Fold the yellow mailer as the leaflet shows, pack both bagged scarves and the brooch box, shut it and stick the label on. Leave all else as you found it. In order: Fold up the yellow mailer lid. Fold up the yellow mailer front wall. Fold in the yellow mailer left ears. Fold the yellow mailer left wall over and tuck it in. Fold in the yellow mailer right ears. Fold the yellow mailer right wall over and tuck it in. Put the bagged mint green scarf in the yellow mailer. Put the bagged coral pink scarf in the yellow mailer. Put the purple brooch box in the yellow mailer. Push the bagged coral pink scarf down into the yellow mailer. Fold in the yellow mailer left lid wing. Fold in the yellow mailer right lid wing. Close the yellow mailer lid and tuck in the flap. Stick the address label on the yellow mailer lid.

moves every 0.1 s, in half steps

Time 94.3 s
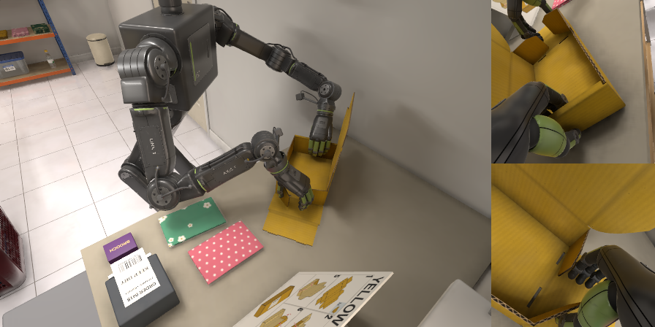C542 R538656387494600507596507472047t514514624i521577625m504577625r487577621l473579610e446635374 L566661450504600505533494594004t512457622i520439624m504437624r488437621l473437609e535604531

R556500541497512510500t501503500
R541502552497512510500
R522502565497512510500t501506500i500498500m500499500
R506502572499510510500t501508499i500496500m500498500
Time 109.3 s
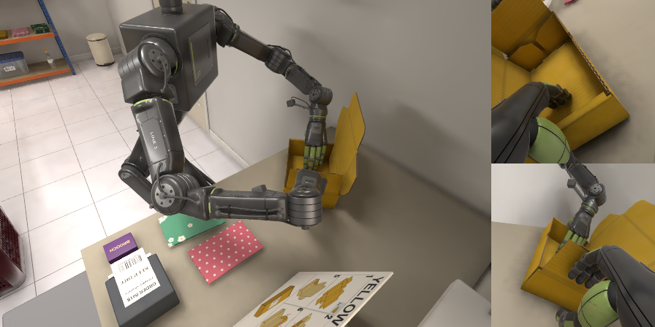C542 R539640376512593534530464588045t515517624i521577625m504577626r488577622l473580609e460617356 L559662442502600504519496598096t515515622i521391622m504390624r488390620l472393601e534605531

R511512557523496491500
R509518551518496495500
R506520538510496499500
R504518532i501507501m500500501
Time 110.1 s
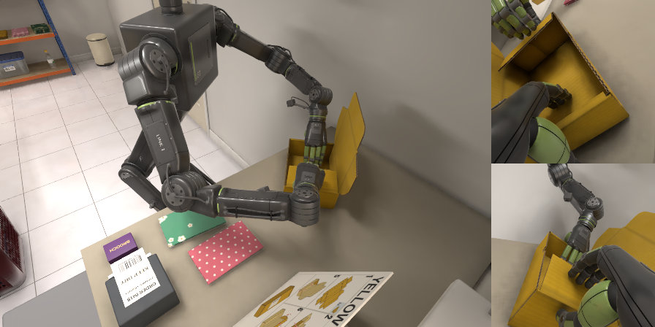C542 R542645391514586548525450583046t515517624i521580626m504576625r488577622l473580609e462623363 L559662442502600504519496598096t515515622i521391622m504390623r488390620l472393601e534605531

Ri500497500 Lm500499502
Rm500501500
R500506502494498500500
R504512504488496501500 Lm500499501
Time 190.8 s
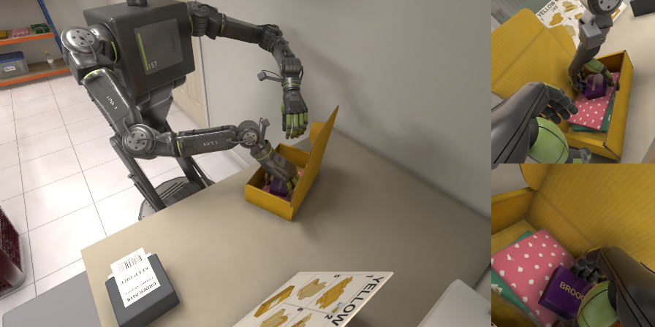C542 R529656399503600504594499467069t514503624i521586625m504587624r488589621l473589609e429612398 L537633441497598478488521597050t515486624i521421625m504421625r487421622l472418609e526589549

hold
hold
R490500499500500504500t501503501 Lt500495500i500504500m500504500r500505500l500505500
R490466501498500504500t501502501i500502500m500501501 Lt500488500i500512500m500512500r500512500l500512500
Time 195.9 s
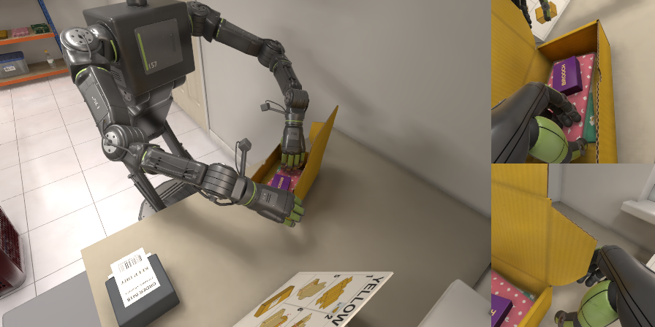C542 R524638364529586541592487462050t515514625i521579625m504579625r488580621l472582609e423604387 L535656425495600503506498600023t515473624i521435625m504435625r487432622l472430609e526595520

R465504520494492492500 Li500489502
R467502524490492491500 Lm499488504
R475502527488492491500e450524493
R482498529486496493500i501496500e458520496 Li500488501
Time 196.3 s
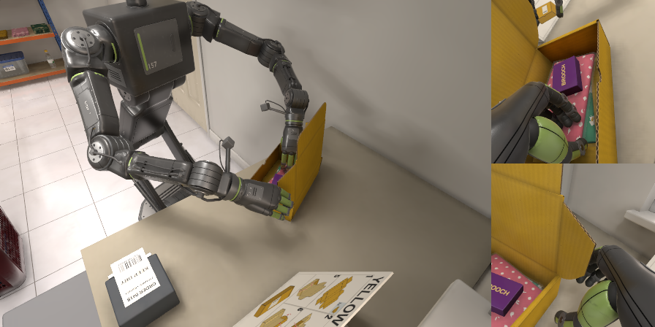C542 R518639368533587536592479468052t515514625i520583625m504579625r488580621l472582609e412611385 L535656425495600503506497600023t515473624i521435625m504435625r487432622l472430609e526595520

R488496529484498493500e466520500 Lm499487504
R492494530484498493500i502494500 Li500487502m499487505
R495492524488498495500i502494500 Lm499486505
R497494514i501494500 Li500488502
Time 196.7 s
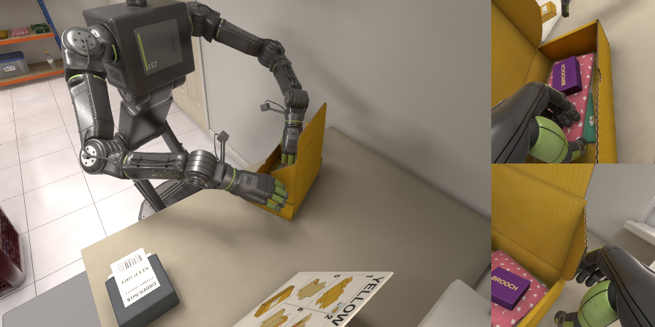C542 R516638373536589527592472471051t515514625i521581625m504579625r488580621l472582609e405615385 L535656425495600503506498600025t515473624i521433625m504434625r487432622l472430609e526595520

Ri501494500 Lm500486505
hold
R502498502 Lm500487505
Li500493501
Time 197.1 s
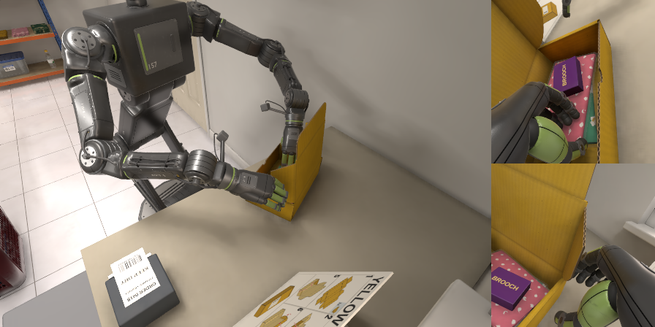C542 R516638373536589527592472471050t515514625i521579626m504579625r488580621l472582609e405615386 L535656424496600502506498600028t515473624i521429626m504432625r487432622l472430609e526595520

Li501494501
Li501496501
R504496508496500498500 Lm499489505
R505492518490500493500 Li500497501
R507488526484498491500 Li500498501
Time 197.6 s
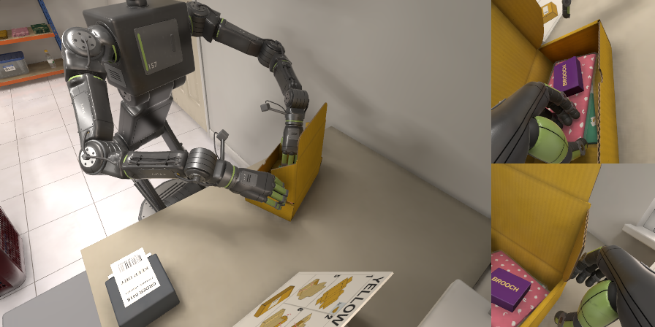C542 R516638374538589524591469472049t515514625i521577626m504579625r488580621l472582609e404616386 L535656424496600502506498600028t515473624i521429626m504432625r487432622l472430609e526595520

R506486528482498491500i501498499 Li501499501
R512488529480498491500 Li501499501m499489505
R521492527481498489500i501501500 Li501500500
R529494526483498489500i501503500 L497528510i501501500
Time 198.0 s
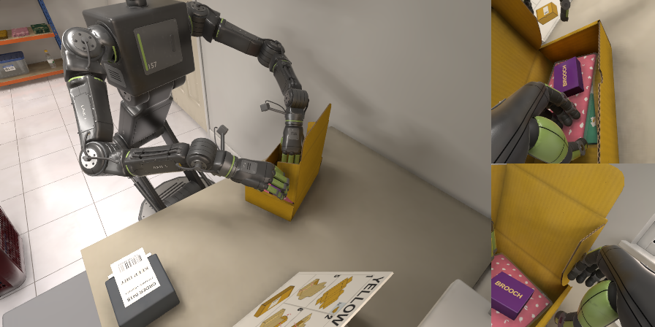C542 R518636379544589512589459477048t515514625i521574625m504579625r488580621l472582609e403618388 L535656424496600502506498600027t515473624i521430627m504433626r487432622l472430609e526595520

R537492524483498489500 Li500501500m499489504
R547496519487500487500i501505500 Li500502500
R555504513491504485500i501505501
R560510507495508488500i501505501 Li500502499
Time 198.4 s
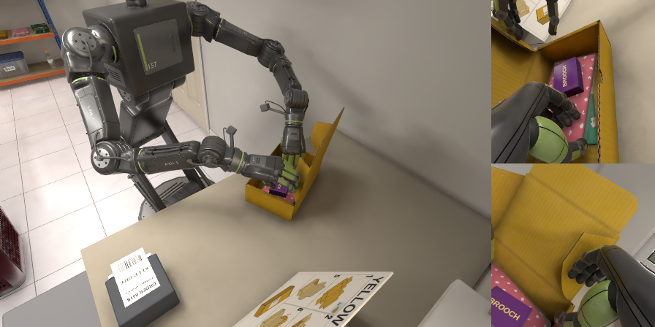C542 R528635382552585503584449481049t515514625i522578625m504578625r488580621l472582609e409621393 L535656424496600502506498600026t515473624i521431626m504434626r487432622l472430609e526595520

R558514501497510490500 Li500503499m499488504
R528510504i499500500m501503501
R477500515 Li500502499
R441488523500502504500m500503501
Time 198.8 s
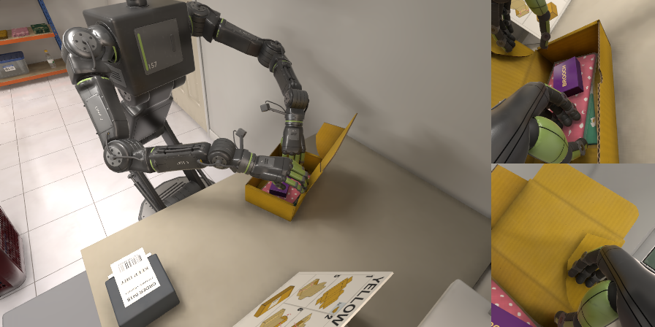C542 R532637383556583499581445478050t515514625i521580625m504579625r488580621l472582609e412624397 L535656424496600502506498600025t515473624i521433625m504433625r487432622l472430609e526595520

R424474528501506510500m500503500
R432454530503510516500m500502500
R446436527503514524500m500499500 Li500499501m500488505
R471422522502516530500
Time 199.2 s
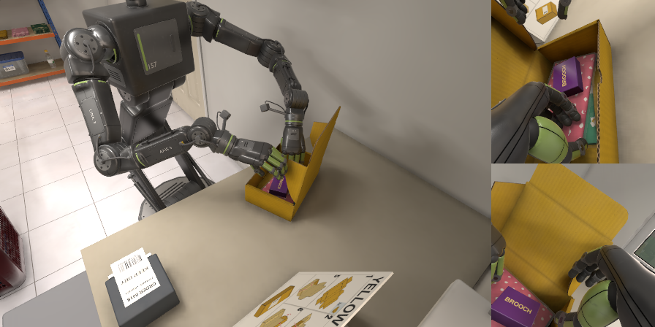C542 R517628389547588496584454472051t515514625i521579625m504581626r488580621l472582609e405627398 L535656424496600502506498600025t515473624i521434625m504433625r487432622l472430609e526595520

R495412516502516532500
R522410507502512530500
R546412498502506528500
R562416495505502526500e597384475
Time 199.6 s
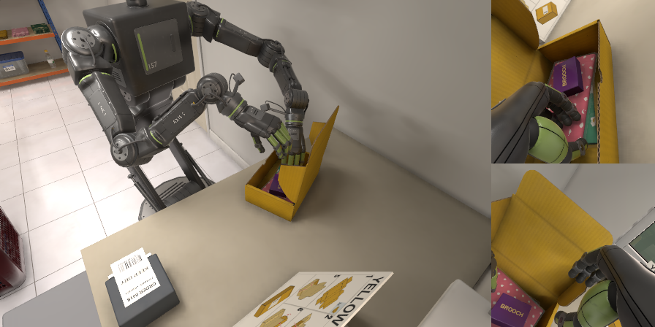C542 R520610391525597495589474463050t515514625i521579625m504579626r488580621l472582609e425613395 L535656424496600502506498600025t515473624i521433625m504433625r487432622l472430609e526595520

R568418494505500524500e584364472 Li499500500
R567418490505502522500e580366496
R567418492505502522500 Lm499489505
R563432491505500518500
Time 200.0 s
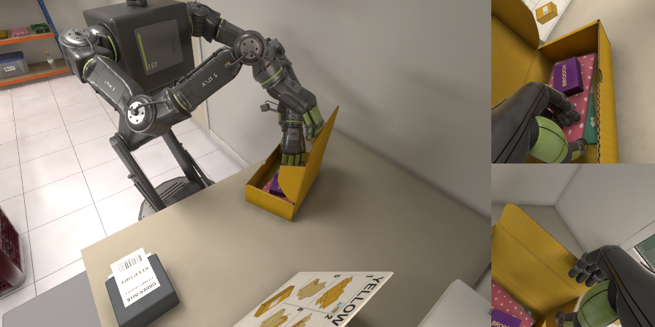C542 R534592389507600499592493462050t515514625i521579625m504579626r488580621l472582609e443584394 L535656424496600502506498600025t515473624i521434625m504433625r487432622l472430609e526595520

R559452491503500514500 Li500499500
R551476485502500508500e542408544
R545498478e526424539
R537510474498500500500e522436545 Lm500489506
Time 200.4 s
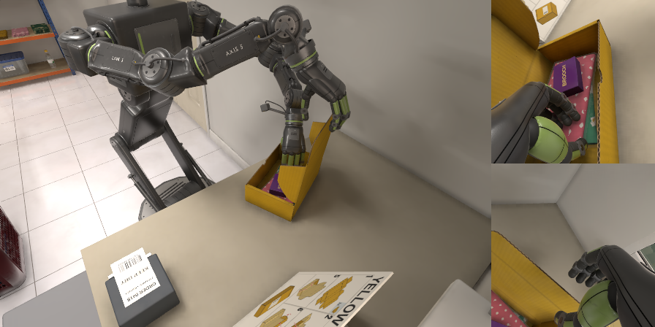C542 R545586386499600501592501462050t515514625i521579625m504579626r488580621l472582609e453563404 L535656424496600502506498600025t515473624i521433625m504433625r487432622l472430609e526595520

R521510483
hold
hold
R498502498500500498500 Lm499489505
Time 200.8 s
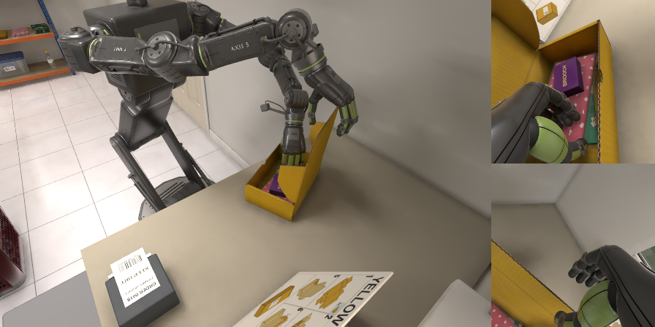C542 R548587384499600500592501462050t515514625i521579625m504579626r488580621l472582609e455558409 L535656424496600502506498600025t515473624i521433625m504433626r487432622l472430609e526595520

hold
hold
hold
R498502500t500501500i500499500m500498500r500499500 Lm499488505
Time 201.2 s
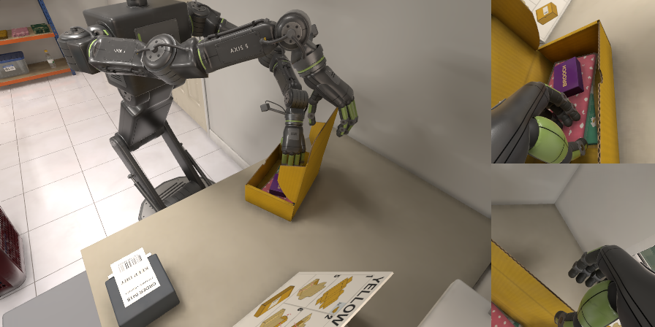C542 R548587384499600500592501462050t515514625i521579625m504579626r488580621l472582609e454559408 L535656424496600502506498600025t515473624i521433625m504433626r487432622l472430609e526595520

R492514502498500496500t500505500i500495500m500495500r500495500l500496500
R486528503496500492500t500501500i500499500m500499500l500495500e467560440
R486546503498500494500t500509499i500496500m500498499
R492552502500500498500t500503500m500498500
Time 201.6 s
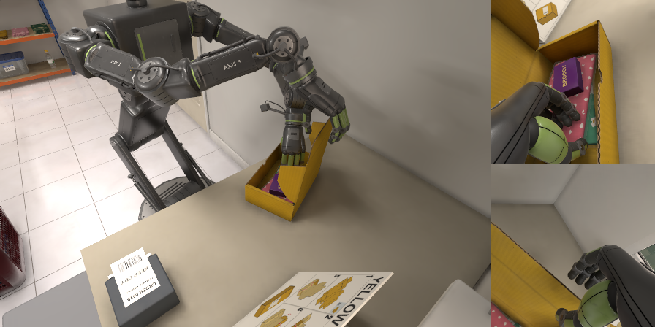C542 R546595385503600498592496462041t515520624i521576625m504576625r488575621l473577609e450569399 L535656424496600502506498600025t515473624i521433625m504433626r487432622l472430609e526595520

R498534502t500506499i500496500m500497500
R500512502t500499500i500499500m500499500 Lm499488504
hold
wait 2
Lm500489505
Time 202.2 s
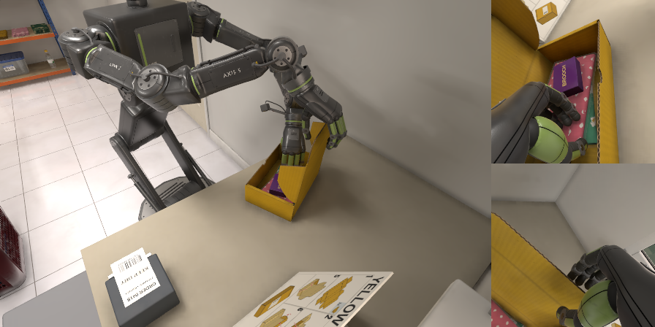C542 R546598385503600498592496462039t515520624i521574625m504574625r488575621l473577609e449572398 L535656424496600502506498600026t515473624i521433625m504433625r487432622l472430609e526595520

Rt500505500i500495500m500495500r500495500l500496500
Li501500500
Ri500495500m500495500r500495500l500496500
Rt500504500i500495500m500495500r500496500l500495500
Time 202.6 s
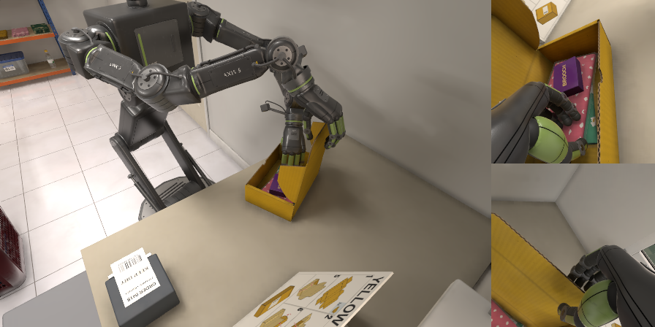C542 R546598385503600498592496462029t515525624i521569625m504569625r488570621l473573609e449572398 L535656424496600502506498600026t515473624i522433625m504433625r487432622l472430609e526595520

Rt500504500i500495500m500495500r500496500l500495500 Lm499489505
Rt500504500i500495500m500495500r500496500l500495500 Li499500500
Rt500504500i500495500m500495500r500496500l500495500
Rt500504500i500495500m500495500r500496500l500495500
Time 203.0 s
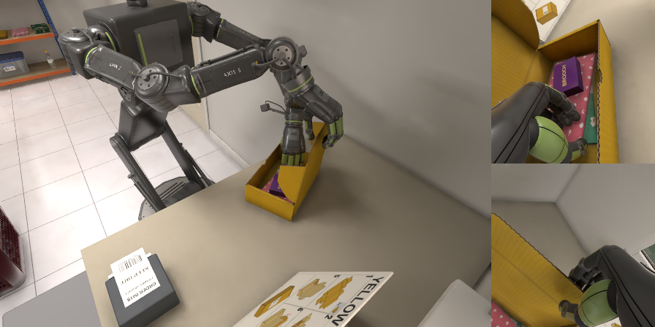C542 R546598385503600498592496462018t515529624i521562626m504563625r488565621l473566609e449572398 L535656424496600502506498600026t515473624i521433625m504433625r487432622l472430609e526595520

Rt500504500i500495500m500495500r500496500l500494500
Rt500504500i500494500m500495500r500496500l500494500
Rt499505500i500494500m500495500r500496500l500494500
Rt499505500i500494500m500495500r500496500l500494500 Li501500500
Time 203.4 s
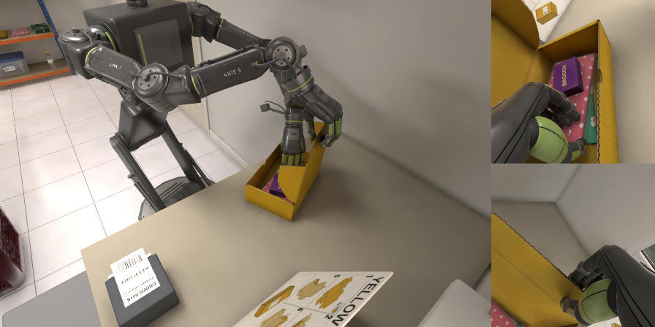C542 R546598385503600498592496462006t515535625i521555626m504556625r488560621l473559609e449572398 L535656424496600502506498600026t515473624i521433625m504433625r487432622l472430609e526595520

Rt500505500i500494500m500495500r500495500l500494500
Rt500505500m500495500r500495500l500495500 Lm499489506
Rt500503499i500497499m500499500r500491500l500494500
Rt501510496i499493497m500499498r500492500 Li499500500
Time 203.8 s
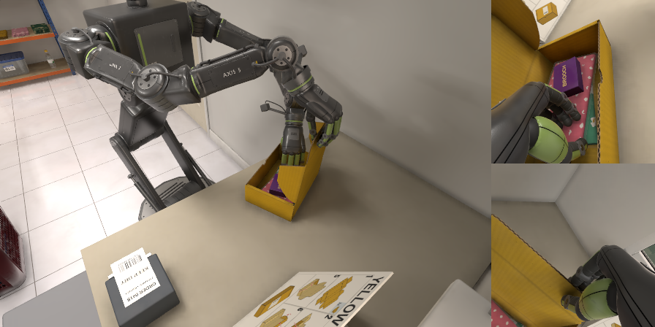C542 R546598385504600498592496462001t515536625i521552626m504552625r487552622l472552610e449572398 L535656424496600502506498600025t515473624i522433625m504433626r487432622l472430609e526595520

Rt502517493i499490496m500498498r500494500
Rt502522491i499491495m500497497
Rt502522492i499490496m500496499r500498500l500499500
Ri499488495m500497499r501497499
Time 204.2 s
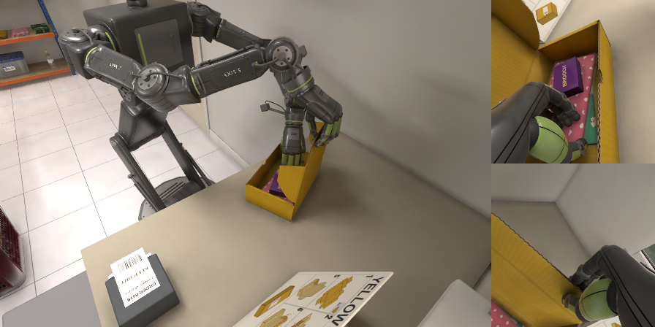C542 R546598385503600498592496462000t515539624i520553626m504551624r487549622l472550610e449572399 L535656424496600502506498600025t515473624i521433625m504433626r487432622l472430609e526595520

R500498498496500492500t502519493r501496498 Lm500488505
R500500498491500477500
R496504500486500465500
R488508501484500459500
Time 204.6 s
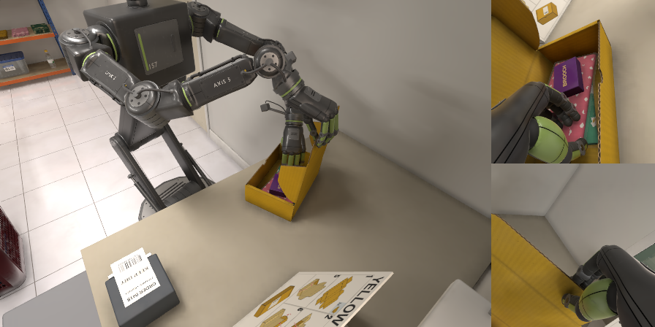C542 R546598385522597490590476463000t515539624i520552626m504551624r487548622l472550610e443580393 L535656424496600502506498600025t515473624i521433625m504433626r487432622l472430609e526595520

R486514503482500457500l500499499
R486520503482502457500
R486526503482502457500 Lm499489504
R486532503482500457500
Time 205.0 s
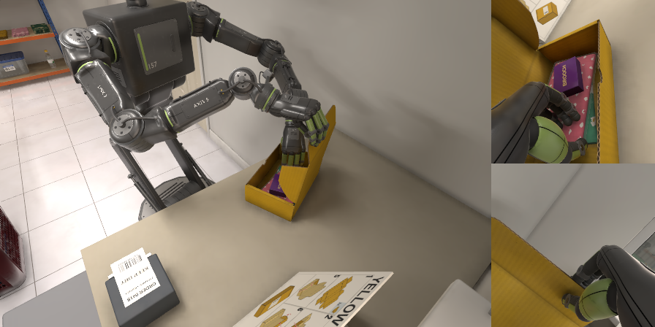C542 R544599386552582478576443469000t515539624i520553626m504551624r487549622l472550609e431595387 L535656424496600502506498600026t515473624i521433625m504432626r487432622l472430609e526595520

R488540501482500455500
R490544499484502455500
R492546500484502457500
R496546500484500459500t502517493i500486494m501495497 Lm500491504
